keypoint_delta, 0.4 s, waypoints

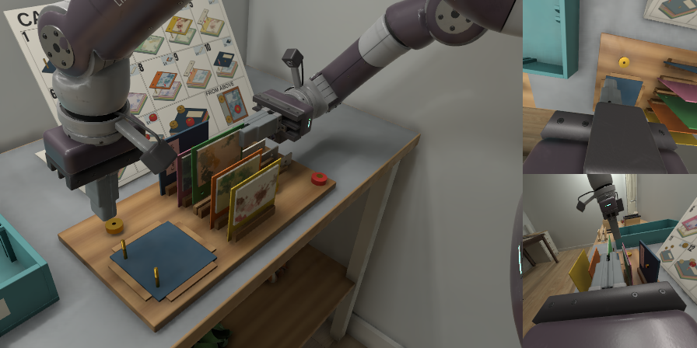R -6 328 555, -65 1 -76, -76 -2 65, 4. L -174 351 398, -11 99 9, 66 1 75, 0. Base. Camera 450, 4 59 81, 100 -7 0

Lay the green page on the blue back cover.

R512415482469491526480497524 L500500500501499500501499500 B500500500
